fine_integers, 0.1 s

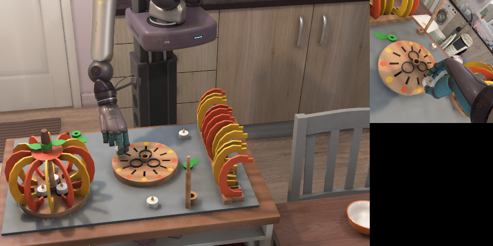R 490 -307 73, 0 0 -100, 100 1 0, 25, tips 15 26 124, 24 66 125, 6 66 126, -10 40 60, -21 40 54. Base. Camera 1829 -633 1076, -77 31 -56, 37 93 1
48999,-30718,7281,-22087,-22320,34,2463,1544,2635,12421,2386,6608,12531,565,6589,12551,-959,3983,6023,-2114,3975,5438,0,0,0

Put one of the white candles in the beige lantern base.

52888,-28133,7189,-22111,-22331,7,994,1683,4008,12079,2276,5832,12337,550,5847,12310,-959,4083,5723,-2114,4075,5238,0,0,0
